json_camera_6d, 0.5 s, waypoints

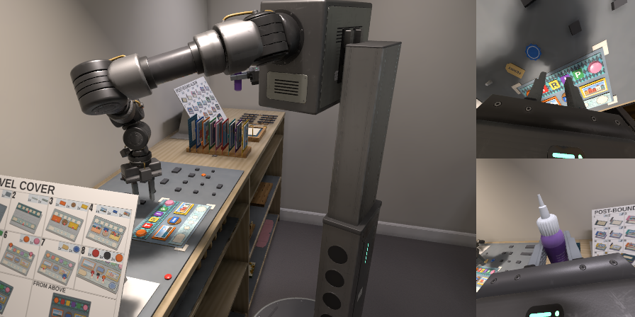R -22 -361 1550, -99 13 7, 1 -38 92, 32. L -295 125 1102, 0 93 38, 83 -21 52, 37. Base. Camera 1467, 0 -93 -38
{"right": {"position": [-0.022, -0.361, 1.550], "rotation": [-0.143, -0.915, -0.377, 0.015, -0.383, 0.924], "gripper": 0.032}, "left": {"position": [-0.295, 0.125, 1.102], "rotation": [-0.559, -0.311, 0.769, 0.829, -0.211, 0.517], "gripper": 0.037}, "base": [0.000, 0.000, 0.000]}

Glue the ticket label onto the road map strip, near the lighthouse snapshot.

{"right": {"position": [-0.022, -0.361, 1.550], "rotation": [-0.143, -0.915, -0.377, 0.015, -0.383, 0.924], "gripper": 0.000}, "left": {"position": [-0.336, 0.145, 1.055], "rotation": [-0.979, -0.071, 0.190, 0.203, -0.369, 0.907], "gripper": 0.040}, "base": [0.000, 0.000, 0.000]}
